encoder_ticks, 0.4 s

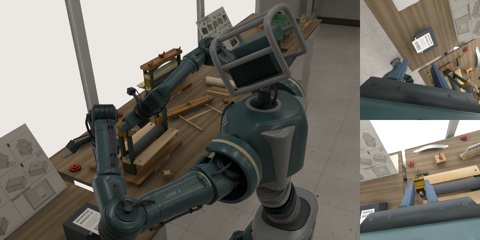R joints 114 11 -112 98 -117 69 96, 558 8 243, 71 0 -70, 1 -100 0, 25. L joints 120 74 -94 120 100 -97 -83, 395 318 307, 24 0 -97, 75 -64 19, 58. Torso joints 389. Base. Camera -270 925 986, 46 -73 -51, -86 -51 -5
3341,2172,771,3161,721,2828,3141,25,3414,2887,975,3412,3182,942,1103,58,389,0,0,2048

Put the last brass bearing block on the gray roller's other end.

3332,2169,765,3164,708,2825,3152,0,3414,2887,974,3412,3181,943,1103,58,389,0,0,2048
